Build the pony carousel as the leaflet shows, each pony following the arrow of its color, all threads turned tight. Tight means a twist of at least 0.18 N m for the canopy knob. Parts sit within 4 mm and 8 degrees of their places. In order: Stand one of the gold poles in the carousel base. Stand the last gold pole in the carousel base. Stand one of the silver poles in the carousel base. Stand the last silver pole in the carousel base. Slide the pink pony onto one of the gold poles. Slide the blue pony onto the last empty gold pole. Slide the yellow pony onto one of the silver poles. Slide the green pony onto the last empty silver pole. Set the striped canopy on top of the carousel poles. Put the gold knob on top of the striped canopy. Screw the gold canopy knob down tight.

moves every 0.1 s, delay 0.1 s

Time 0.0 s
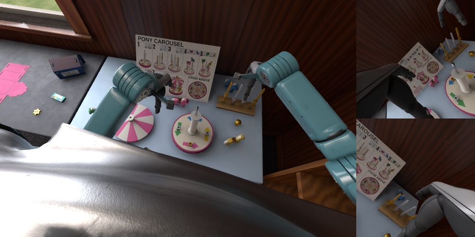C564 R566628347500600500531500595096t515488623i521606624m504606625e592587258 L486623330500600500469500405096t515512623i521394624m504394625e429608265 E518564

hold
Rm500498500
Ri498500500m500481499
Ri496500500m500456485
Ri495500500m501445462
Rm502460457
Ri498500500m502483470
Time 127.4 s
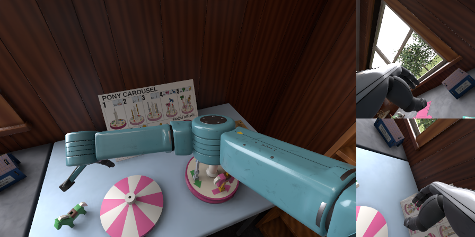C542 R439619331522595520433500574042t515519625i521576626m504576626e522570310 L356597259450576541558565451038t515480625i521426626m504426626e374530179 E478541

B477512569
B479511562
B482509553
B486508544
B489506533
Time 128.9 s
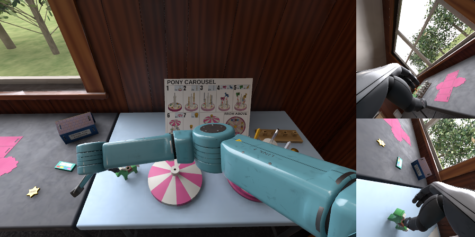C542 R441631332523595519434501575042t515519625i521576626m504576626e520575307 L356597259450576541558565451038t515480625i521426626m504426626e375530174 E478541

R502509502
hold
hold
R502509502
R504519504500501499500
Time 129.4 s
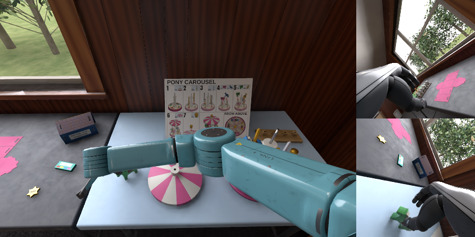C542 R442635333522596519434500575042t515519625i521576626m504576626e520577307 L356597259450576541558565451038t515480625i521426626m504426626e375530174 E478541

R506526505
R506527505e501508495
R505525505e501506496
R504519504
R502510502
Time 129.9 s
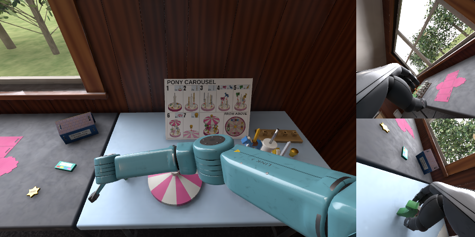C542 R445647336523595519435501576042t515519625i521576626m504576626e521581304 L356597259450576541558565451038t515480625i521426626m504426626e375530174 E478541

R501503500
R500500500
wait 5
R499500500
hold
hold
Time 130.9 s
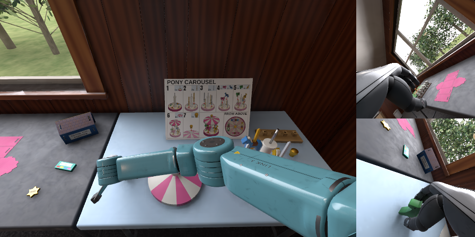C542 R445649336523595519435501576042t515519625i521576626m504576626e521582304 L356597259450576541558565451038t515480625i521426626m504426626e375530174 E478541

hold
Rt500507500i500494500m500494500
hold
Rt500507500i500494500m500494500
Rt500505500i500494500m500494500
Rt500505500i500494500m500494500
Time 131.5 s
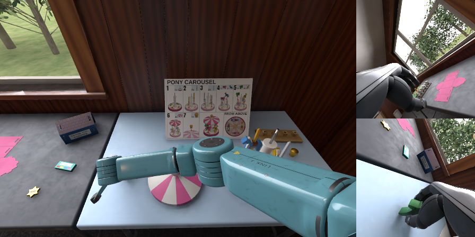C542 R445649336523595519435501576028t515526625i521569626m504569626e521582303 L356597259450576541558565451038t515480625i521426626m504426626e375530174 E478541

Rt500505500i500494500m500494500
Rt500505500i500494500m500494500
Rt500505500i500494500m500494500
Rt500503499i500497499m500499499
Rt501510497i500495498m501498498
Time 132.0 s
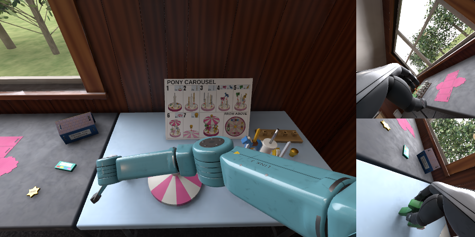C542 R445649336523595519435500576017t515530625i521562626m504561626e521582304 L356597259450576541558565451038t515480625i521426626m504426626e375530174 E478541

Rt501516494i500492496m501496497
Rt501517495i500490497
R500495500t501516495i499489497m500494498
R501487500
R506480501500498500500i499489496
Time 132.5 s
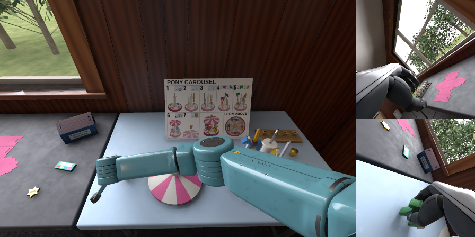C542 R445648336523595519435501576015t516532624i521562626m504562625e521582304 L356597259450576541558565451038t515480625i521426626m504426626e375530174 E478541

R516477502500496500500
R530474503500492500500
R543470504500488500500e556486528
R553468503500485500500e567481527
R558467502500484500500e572478521
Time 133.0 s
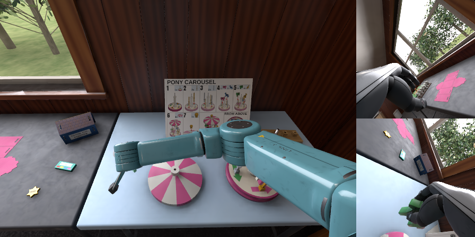C542 R459634337519595523425500566015t515532624i521561625m504562625e537578313 L356597259450576541558565451038t515480625i521426626m504426626e375530174 E478541

R560468501499483500500e574476513
R561469500499483500500e575473504
R563470499499484499500e574471495
R563471499499485499500e573468487
R563473498500485500500
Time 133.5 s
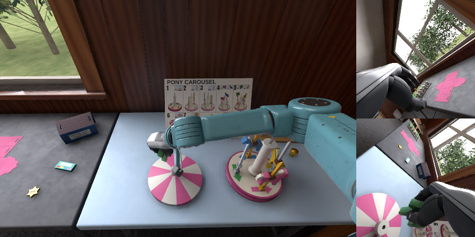C542 R490618337512596527409500541015t515532624i521561625m504562625e575565318 L356597259450576541558565451038t515480625i521426626m504426626e375530174 E478541

R564473497500485500500
R564474497499485499500
R564475497499486499500
R562477496499487500500
R560478496500488500500
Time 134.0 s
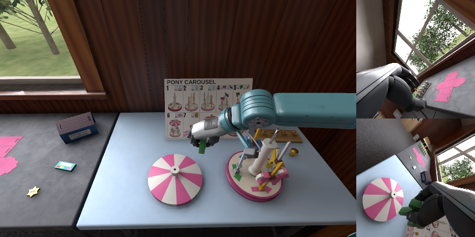C542 R523604335505595529401500516015t515532624i521561625m504562625e610549301 L356597259450576541558565451038t515480625i521426626m504426626e375530174 E478541

R558480496500490500500
R558482495499491500500
R553485495499493500500
R546489496500495500500
R534496497
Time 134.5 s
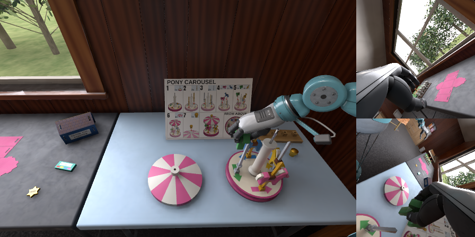C542 R551595332500596529400500500015t515532624i521561625m504562625e626541274 L356597259450576541558565451038t515480625i521426626m504426626e375530174 E478541

R520506499e504500486
R509513500e501503496
R503515500
R501511500
R500506499
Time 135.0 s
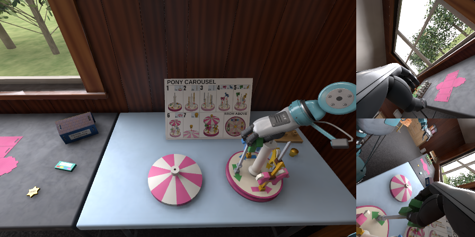C542 R559599331499596529400500499015t515532624i521561625m504562625e628540267 L356597259450576541558565451038t515480625i521426626m504426626e375530174 E478541

hold
R500500500
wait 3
R500501500
R499503500501499501500
R498505500502498501500
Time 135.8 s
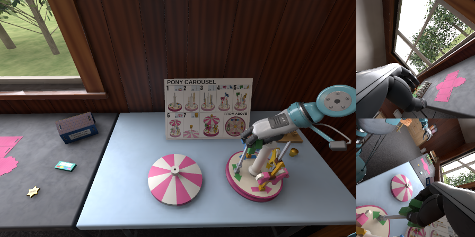C542 R559600331499596530400500499015t515532624i521561625m504562625e628540267 L356597259450576541558565451038t515480625i521426626m504426626e375530174 E478541

R499506500
R500506500501500500500
R500506500
R500506500
R500506500
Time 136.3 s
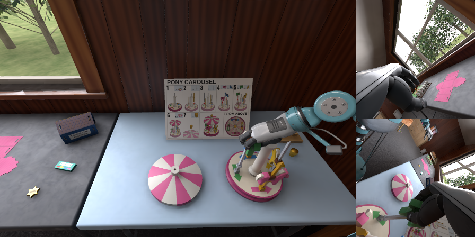C542 R558603331498595532400499498015t515532624i521561625m504562625e628541267 L356597259450576541558565451038t515480625i521426626m504426626e375530174 E478541

R500506500
R500506500
R500506500
R500506500
R500505500
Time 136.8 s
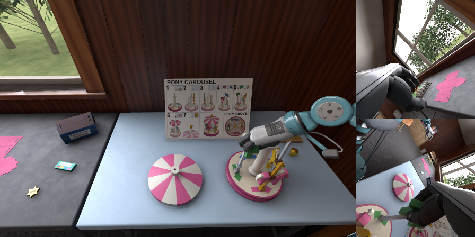C542 R558607331498595532400499498015t515532624i521561625m504562625e628541268 L356597259450576541558565451038t515480625i521426626m504426626e375530174 E478541

hold
hold
hold
R500509500
R500520500
R500533501
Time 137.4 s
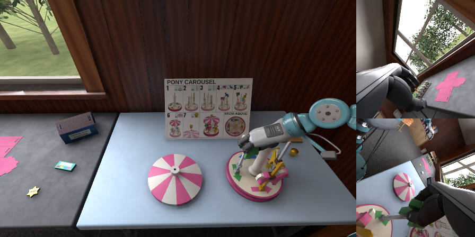C542 R558609331498595532400499498015t515532624i521561625m504562625e628541269 L356597259450576541558565451038t515480625i521426626m504426626e375530174 E478541

R500540501
R500543500
R500541500
R500532500
R500521500
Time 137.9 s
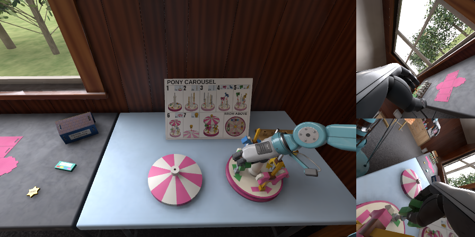C542 R558629332498595531400499498015t515532624i521561625m504562625e625544277 L356597259450576541558565451038t515480625i521426626m504426626e375530174 E478541

R500510499
hold
R500499500
Rt502516495
hold
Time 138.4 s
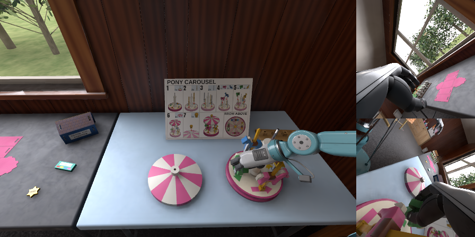C542 R558634331498595531400499498015t516532624i521561625m504562625e624546279 L356597259450576541558565451038t515480625i521426626m504426626e375530174 E478541

hold
Rt502512496i500492497m500496498
Rt500504499i500497499m500499499
Rt500499500i500501500m500501500
Rt500499500i500501500m500501500
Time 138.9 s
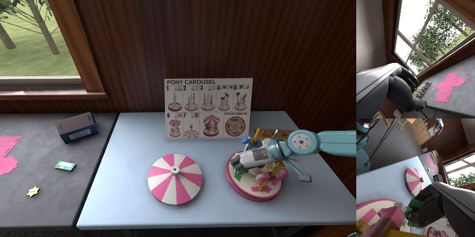C542 R558634331498595531400499498016t516531624i521562625m504562625e624546279 L356597259450576541558565451038t515480625i521426626m504426626e375530174 E478541

Rt500499500i500502500m500502500
Rt500498500i500502500m500503500
Rt500495500i500506500m500506500
Rt500491500i500509500m500509500
hold
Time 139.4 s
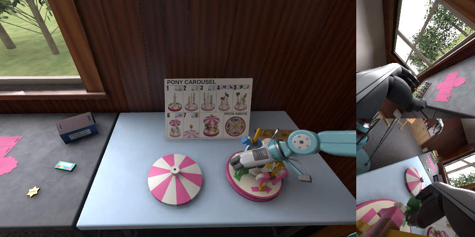C542 R558634331498595532400499498026t516526625i521567625m504568625e624546279 L356597259450576541558565451038t515480625i521426626m504426626e375530174 E478541

hold
Rt499498500
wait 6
R500499500
R500498499
R500491497
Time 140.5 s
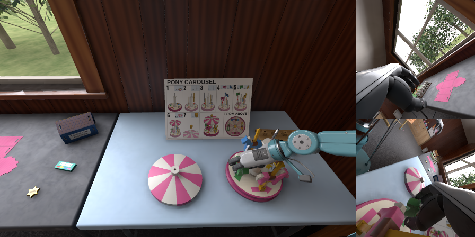C542 R558634331498595531400499498038t515520625i521573625m504573625e624546279 L356597259450576541558565451038t515480625i521426626m504426626e375530174 E478541

R500484495
R500478493
R500476493
R500479493
R498482495
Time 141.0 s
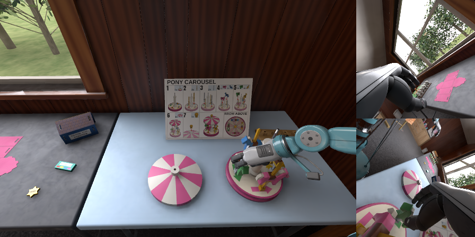C542 R558625329498595532400499498038t515520625i521573625m504573625e626543274 L356597259450576541558565451038t515480625i521426626m504426626e375530174 E478541

R490486497
R479489499
R465491501499501500500
R454493502498503500500
R447497504496507500500
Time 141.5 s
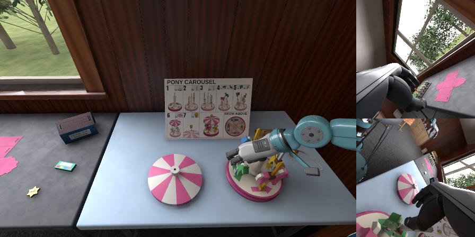C542 R550618328499595531400499498038t515520625i521573625m504573625e626543275 L356597259450576541558565451038t515480625i521426626m504426626e375530174 E478541

R444500506493510500500e472516549
R439504508491514501500
R436508510490517501500
R436515510488519503500
R440518511488519504500
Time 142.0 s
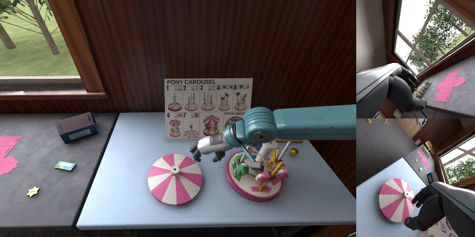C542 R520619330503598519402500518038t515520625i521573625m504573625e609551301 L356597259450576541558565451038t515480625i521426626m504426626e375530174 E478541

R452521509489517503500
R464522507492513503500
R478520505495509503500
R489516503497505502500
R496509501
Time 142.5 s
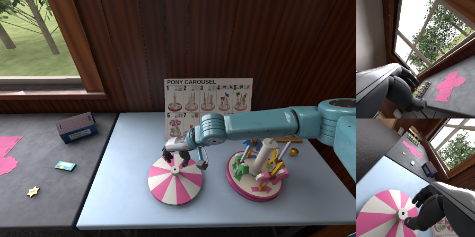C542 R497629334501600501409500542038t515520625i521573625m504573625e589563313 L356597259450576541558565451038t515480625i521426626m504426626e375530174 E478541

hold
hold
hold
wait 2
R501500501
hold
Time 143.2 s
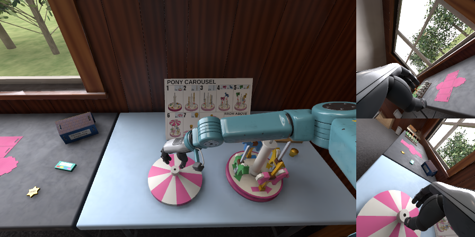C542 R496632334500600500410500544038t515520625i521573625m504573625e588564314 L356597259450576541558565451038t515480625i521426626m504426626e375530174 E478541

hold
hold
Rt500495500i500505500m500505500
Rt500492500i500508500m500508500
hold
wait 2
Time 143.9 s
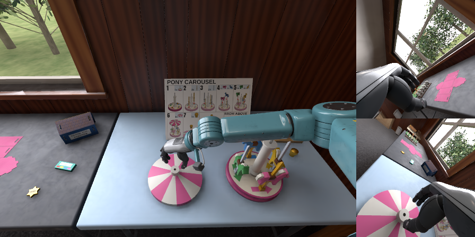C542 R496631335500600500410500544052t515514625i521580625m504580625e588564313 L356597259450576541558565451038t515480625i521426626m504426626e375530174 E478541

hold
R500505500500501500500
R500512500
R500520500
R500525500e494509499
R499525500
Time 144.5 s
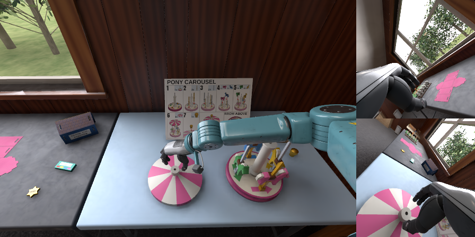C542 R497636335500600500410500545054t515512625i521581625m504581625e587567313 L356597259450576541558565451038t515480625i521426626m504426626e375530174 E478541

R499520500
R500513499
hold
hold
hold
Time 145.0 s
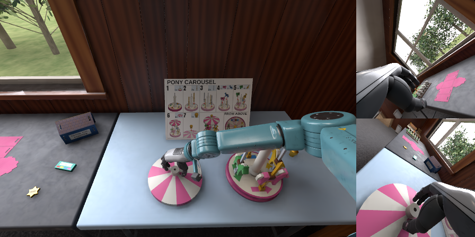C542 R496645335500600500410500544054t515512625i521581625m504581625e585570313 L356597259450576541558565451038t515480625i521426626m504426626e375531174 E478541

hold
Rt500504500i500497500m500497500
Rt500506500i500495500m500495500
Rt500506500i500495500m500495500
Rt500505500i500495500m500495500
Rt500504500i500495500m500495500
Rt500504500i500495500m500495500
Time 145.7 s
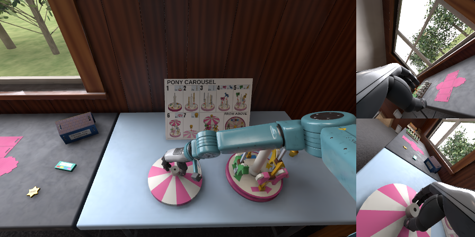C542 R496645335500600500410500544042t515518625i521575625m504576625e585570313 L356597259450576541558565451038t515480625i521426626m504426626e375530174 E478541

Rt500504500i500495500m500495500
Rt500505500i500495500m500495500
Rt500505500i500495500m500495500
Rt500505500i500499500m500495500
Rt500505499i500497499m500499499
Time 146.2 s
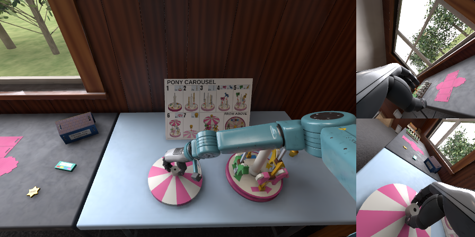C542 R496645335500600500410500544029t515524625i521568626m504568626e585570313 L356597259450576541558565451038t515480625i521426626m504426626e375530174 E478541

Rt501515496i499491497m500496498
Rt502524492i499485495m500493497
Rt502526491i499483495m500491497
R500498500i499482495m501490497
R500490500
R501478500
R507462499500501500500
R514448497
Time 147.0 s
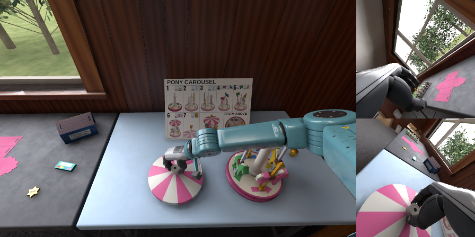C542 R497641335500600500410500544026t515526624i521567625m504567625e586568313 L356597259450576541558565451038t515480625i521426626m504426626e375530174 E478541

R522438496
R528435495e531462490
R533435495499501500500
R536436496
R540438497
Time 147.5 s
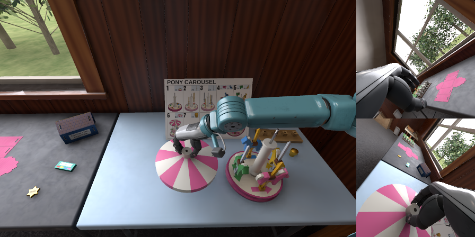C542 R508610333500600500411500546026t515526624i521567625m504567625e601552308 L356597259450576541558565451038t515480625i521426626m504426626e375530174 E478541

R544441498
R548445499499501500500
R552448500
R557453502500501500500
R560458504500501500500
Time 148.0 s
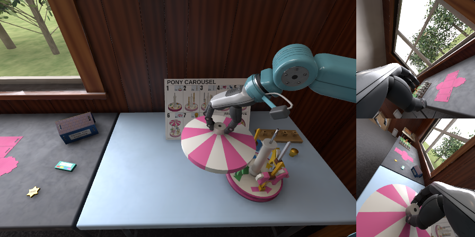C542 R532581331500600500412500547026t515526624i521567625m504567625e618542290 L356597259450576541558565451038t515480625i521426626m504426626e375530174 E478541

R564466507
R567475509499501500500
R566489510e511504472
R559502511
R542515509500501499500
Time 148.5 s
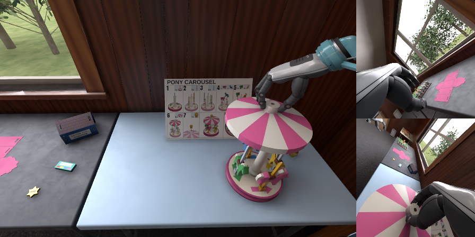C542 R564566334499600500413499549026t515526624i521567625m504567625e627541271 L356597259450576541558565451038t515480625i521426626m504426626e375530174 E478541

R524522505
R510522502
R503518501
R500510500
hold
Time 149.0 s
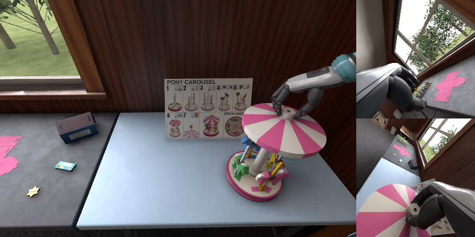C542 R577575337500600500413500549026t515526624i521567625m504567625e629542265 L356597259450576541558565451038t515480625i521426626m504426626e375530174 E478541

R500500500
hold
hold
R500500500500500501500
R499502500501500502500
R499505499
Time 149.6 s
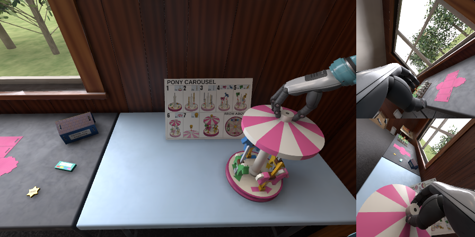C542 R576576337500600500413500549026t515526624i521567625m504567625e629542265 L356597259450576541558565451038t515480625i521426626m504426626e375530174 E478541

R499506499501500501500
R500506500
R500505500
R500505500
R500505500
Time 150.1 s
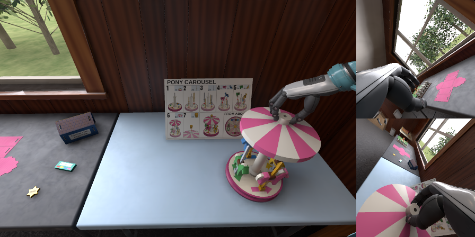C542 R576579337498600501413498549026t515526624i521567625m504567625e629542263 L356597259450576541558565451038t515480625i521426626m504426626e375530174 E478541

R500506500
R500506500
R500505500
R500503500
hold
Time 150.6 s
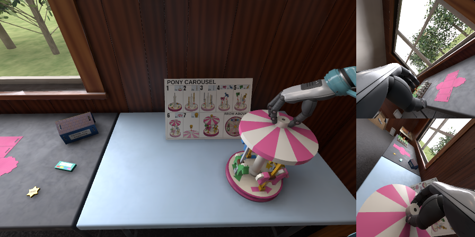C542 R576582337498600501413498549026t515526624i521567625m504567625e629542263 L356597259450576541558565451038t515480625i521426626m504426626e375530174 E478541

hold
R500501499
R500507500
R500514500
R500522500500499499500
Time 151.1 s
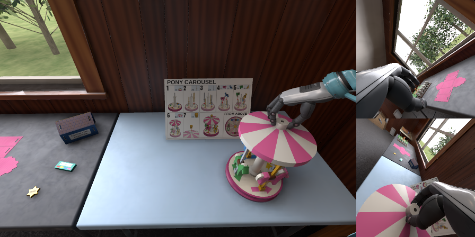C542 R576585337498600501413498549026t515526624i521567625m504567625e629542263 L356597259450576541558565451038t515480625i521426626m504426626e375530174 E478541

R499526499
R499522499
R500515499
R501507500
hold
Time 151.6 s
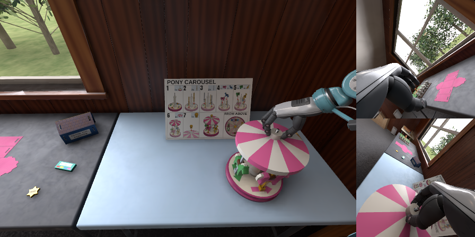C542 R576595336499600501412498548026t515526624i521567625m504567625e629542263 L356597259450576541558565451038t515480625i521426626m504426626e375530174 E478541

Rt504525492m500490496
hold
hold
Rt501513497i500491498m500495499
Rt499500500i500499500m501500500
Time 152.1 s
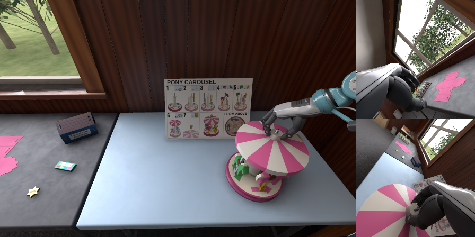C542 R576595336499600501413498548026t516526624i521567625m504567625e629542263 L356597259450576541558565451038t515480625i521426626m504426626e375530174 E478541

Rt499499500i500501500m500501500
Rt499499500i500502500m500502500
Rt500499500i500502500m500502500
Rt500498500i500502500m500503500
Rt500492500i500507500m500508500
Rt500491500i500509500m500508500
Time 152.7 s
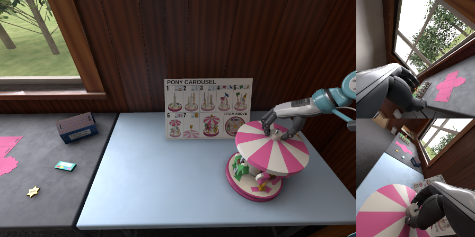C542 R576595337499600501413498548032t515523625i521570626m504570626e629542263 L356597259450576541558565451038t515480625i521426626m504426626e375530174 E478541

Rt500494500
hold
hold
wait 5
R499499500
hold
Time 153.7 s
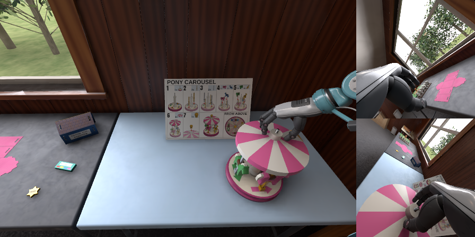C542 R576595337499600501413498548048t515515625i521579626m504578626e629542263 L356597259450576541558565451038t515480625i521426626m504426626e375530174 E478541

R500495500
R500489500
R502483502500501500500
R505481506500502500500e500504502
R512486514500506500500
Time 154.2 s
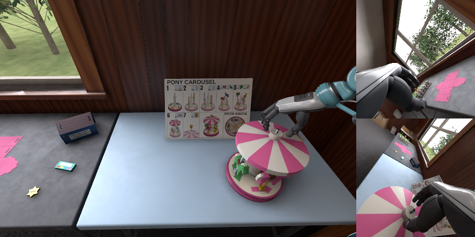C542 R577590337499600501413498549048t515515625i521579626m504578626e629542263 L356597259450576541558565451038t515480625i521426626m504426626e375530174 E478541

R521495523500510500500
R531506531499515500500
R539516537499520500500
R544524539500523499500
R547530537500526499500
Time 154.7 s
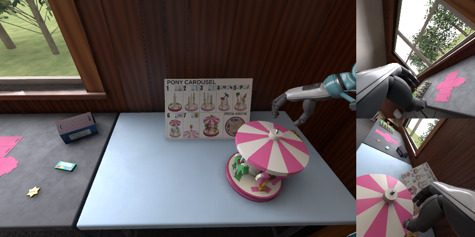C542 R591592352498600500428499569048t515515625i521579626m504578626e628542267 L356597259450576541558565451038t515480625i521426626m504426626e375531174 E478541

R548535532500528499500
R548539527501529499500
R547544521501529499500
R546548514500530499500
R542550506500529499500
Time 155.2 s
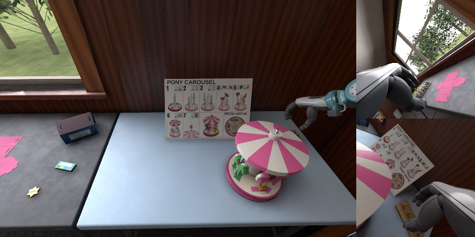C542 R616612366499600500470500595048t515515625i521579626m504578626e626543274 L356597259450576541558565451038t515480625i521426626m504426626e375531174 E478541

R536549499500526499500
R528545494501521499500
R520540492501516499500
R512532493500510500500
R506523496500505500500
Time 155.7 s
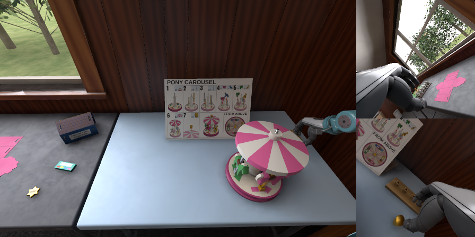C542 R631634364500600500508500600048t515515625i521579626m504578626e624546280 L356597259450576541558565451038t515480625i521426626m504426626e375531174 E478541

R503514498
R501506499500501500500
hold
hold
hold
R500508500500500499500
